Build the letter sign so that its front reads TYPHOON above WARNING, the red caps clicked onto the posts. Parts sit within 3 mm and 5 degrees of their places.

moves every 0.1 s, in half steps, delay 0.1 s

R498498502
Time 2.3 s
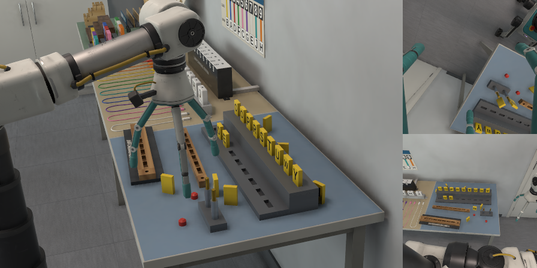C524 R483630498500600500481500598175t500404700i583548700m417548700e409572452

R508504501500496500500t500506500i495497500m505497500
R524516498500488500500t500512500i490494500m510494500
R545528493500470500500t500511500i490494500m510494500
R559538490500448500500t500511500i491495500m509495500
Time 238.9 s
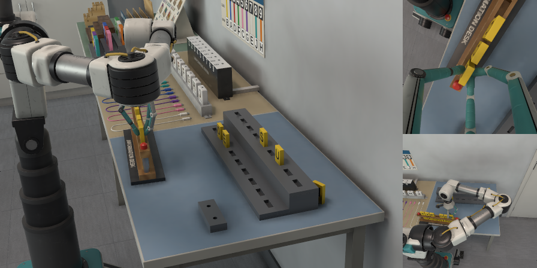C524 R451668627495600501598505517006t500484699i505504698m496504698e460596538

R498510502
R498508502i491491495m509490495
hold
hold
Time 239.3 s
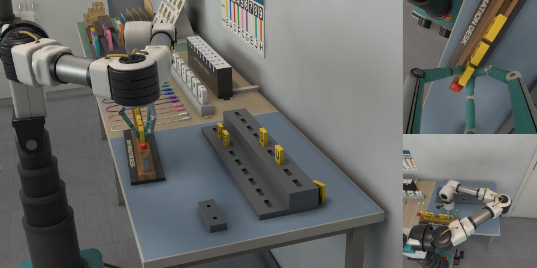C524 R451669627495600501598505517007t500483699i505504698m495504698e460597538

hold
R498500502t500506498i495495498m505495498
R498498502t500501500i500500501m500500501
Rt500499500i501501500m499501500
Rt500499500i501501500m499501500
Rt500498499i502500499m498500499
R496498501t500498500i502501500m497501500
Rt500492500i511506500m487506500
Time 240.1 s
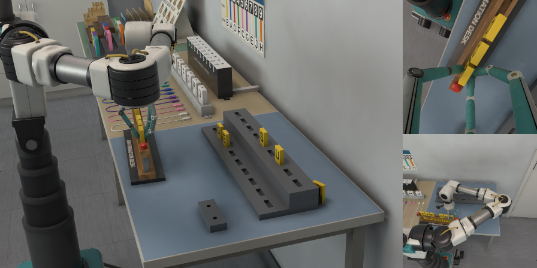C524 R451669627495600501598505517011t500481699i507505698m494505698e460597538

R496494501i511506501m488506501
R498474502t500497500i509504501m491504501
R498448502t500502500e493476491
R502420500500504500500i502501501e491460493
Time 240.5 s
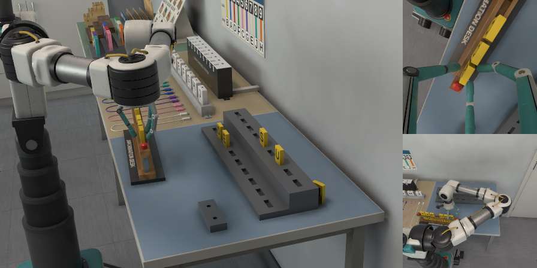C524 R451666627495600502598505517033t500475699i519511699m481511699e460596538

R508406499500512500500
R525420493500530500500
R542444487500552502500
R552472485499572504500
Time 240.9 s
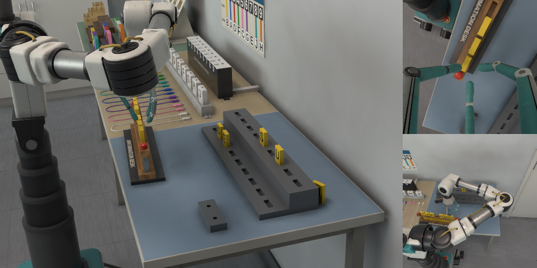C524 R453654627495600502600505507033t500476699i520512699m481511699e459590538

R553490483499584504500
R548500484500592502500
R544504486500594502500e475502473
R544506486500596502500e475500473
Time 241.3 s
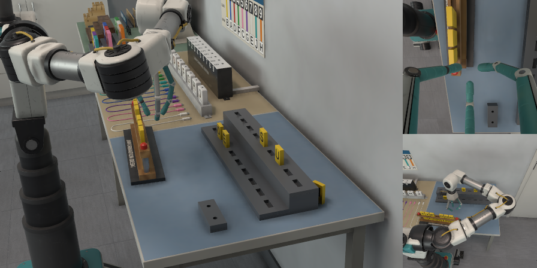C524 R462653624494600505592507461033t500476699i520512699m481511699e456590534

R544506486500596502500
R544506488502596500500
R542504487502596500500
R540504487502596500500
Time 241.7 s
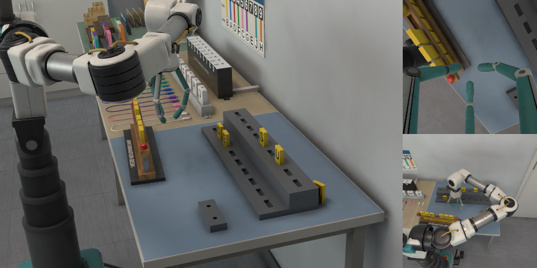C524 R470654621496600508558508419033t500476699i520512699m481511699e453590531

R540504487502596500500
R542504487502596500500e484502484
R542504487502596500500e486500486
R540504487502596500500e487498488
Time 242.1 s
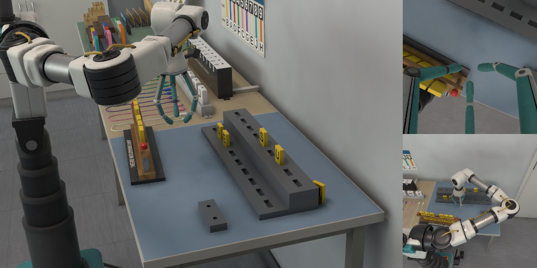C524 R477655619500600510507510401033t500476699i520512699m481511699e451591528

R540504487502596498500e489496491
R540504489502596498500
R540506489502596498500
R542506489502596498500
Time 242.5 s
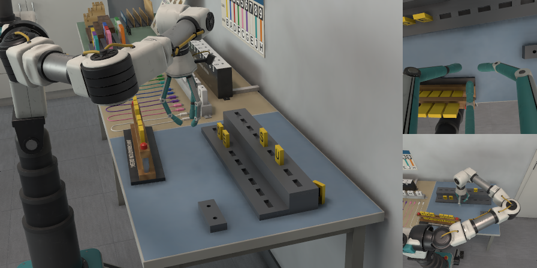C524 R486656616506599509448511415033t500476699i520512699m481511699e450590527

R542504489502596498500
R542504489503596496500
R541504491501596496500
R541504491501596496500e513494512
